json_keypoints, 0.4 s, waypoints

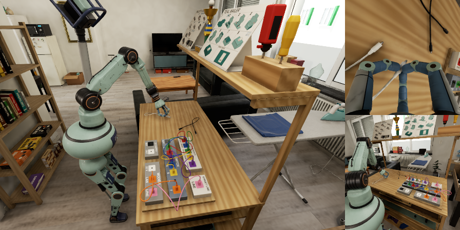R 494 221 879, 45 -31 -84, -18 -95 25, 7, tips 0 -14 132, 7 3 130, -10 7 132. Base. Camera 358 -978 1580, 13 86 -50, 99 -15 0
{"arm": {"points": [439.2, 257.8, 979.7, 496.1, 233.6, 875.9, 491.2, 207.8, 882.8], "thumb": [0.0, -14.4, 132.4], "index": [6.9, 3.5, 129.7], "middle": [-10.3, 7.2, 132.3]}, "base": [0.0, 0.0, 0.000]}

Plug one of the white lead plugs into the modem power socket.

{"arm": {"points": [421.7, 220.6, 1056.1, 484.0, 193.9, 956.6, 474.8, 176.2, 957.6], "thumb": [0.0, -2.3, 123.5], "index": [4.6, 1.7, 129.2], "middle": [1.8, -5.9, 119.3]}, "base": [0.0, -0.1, 0.000]}
